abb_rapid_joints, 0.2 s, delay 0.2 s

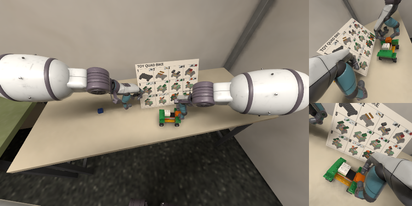R joints 122 49 -115 129 51 -63 85, 580 -103 80, -20 4 -98, 97 13 -19, 14, tips 25 34 134, 26 79 135, 9 56 79. L joints 128 65 -116 132 52 -44 47, 589 169 135, 2 -1 -100, -82 58 -2, 26, tips 24 -26 134, 25 -90 135, 9 -54 93. Torso joints 420. Base. Head 6 51. Camera 218 9 607, 63 7 -77, 11 -99 0
T_ROB_R: MoveAbsJ [122.1,49.5,-114.7,128.7,50.6,-62.9,85.4], vmax, fine, tool0;
T_ROB_R: g_MoveTo 13.8;
T_ROB_R: Set_thumb [24.7,33.6,133.9];
T_ROB_R: Set_index [26.0,79.5,135.0];
T_ROB_R: Set_middle [8.9,56.1,78.8];
T_ROB_L: MoveAbsJ [127.8,64.9,-116.2,131.8,52.5,-44.4,47.3], vmax, fine, tool0;
T_ROB_L: g_MoveTo 25.7;
T_ROB_L: Set_thumb [24.3,-25.9,133.5];
T_ROB_L: Set_index [24.9,-89.9,134.9];
T_ROB_L: Set_middle [8.8,-54.0,92.8];
Set_torso [419.9];
Set_base [0.0,0.0,0.0];
Set_head [6.3,50.7];

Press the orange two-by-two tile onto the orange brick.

T_ROB_R: MoveAbsJ [119.5,51.2,-114.5,132.1,39.0,-63.9,90.6], vmax, fine, tool0;
T_ROB_R: g_MoveTo 0.0;
T_ROB_R: Set_thumb [25.4,47.5,128.0];
T_ROB_R: Set_index [28.0,65.8,128.7];
T_ROB_R: Set_middle [8.9,56.2,78.8];
T_ROB_L: g_MoveTo 25.9;
T_ROB_L: Set_thumb [24.4,-25.7,133.6];
T_ROB_L: Set_index [24.2,-90.3,134.8];
T_ROB_L: Set_middle [8.0,-54.0,92.3];
